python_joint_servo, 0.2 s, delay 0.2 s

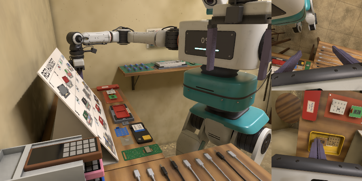R joints 96 75 -93 84 -89 93 -151, 446 -509 25, 0 0 -100, 34 94 0, 1. L joints 133 48 -91 121 131 -101 77, 293 179 219, 0 0 -100, 0 100 0, 128. Torso joints 284. Base. Camera 819 423 358, -58 -74 -34, -78 62 -4
right.servo_j([1.677, 1.314, -1.622, 1.472, -1.550, 1.628, -2.635])
right.gripper.move(0.001)
left.servo_j([2.325, 0.845, -1.594, 2.118, 2.289, -1.758, 1.337])
left.gripper.move(0.128)
torso.move(0.284)
base.move(0.000, 0.000, 0.000)

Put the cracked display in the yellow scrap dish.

right.servo_j([1.665, 1.318, -1.625, 1.476, -1.552, 1.611, -2.634])
right.gripper.move(0.014)
